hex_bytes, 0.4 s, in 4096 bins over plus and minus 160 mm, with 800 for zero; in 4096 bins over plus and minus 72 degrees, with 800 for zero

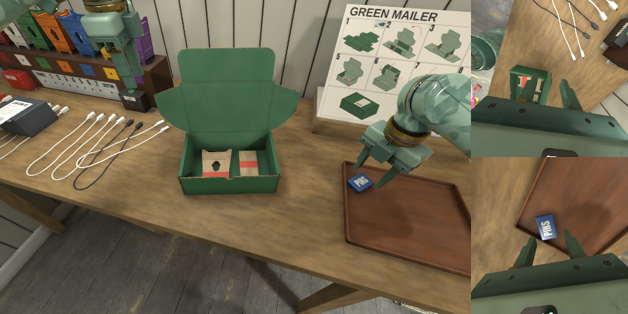R 328 403 300, -1 100 0, 48 0 -88, 53. L -217 216 420, 1 100 0, -3 0 100, 44. Base. Head 0 49. Camera 468, 0 75 66, 100 0 0

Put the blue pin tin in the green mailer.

8757DCA008008008078418008008008008008009A6800800800800800
